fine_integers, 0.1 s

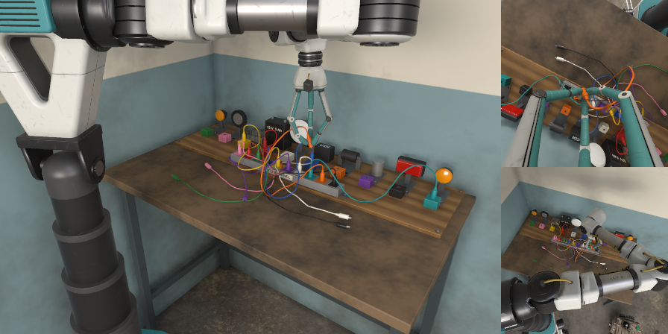R 323 -503 191, -3 -5 -100, 54 84 -6, 7, tips 0 -10 198, 8 5 198, -8 5 198. Base. Camera -655 -488 608, 88 13 -46, 14 -99 -1
32289,-50326,19059,-8798,-29966,891,650,0,-1026,19756,776,520,19791,-758,547,19799,0,0,0

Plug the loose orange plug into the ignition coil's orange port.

39061,-52265,19278,-9294,-30198,-1065,2380,0,893,18975,-1959,-1036,18350,1965,-1024,18360,0,0,1
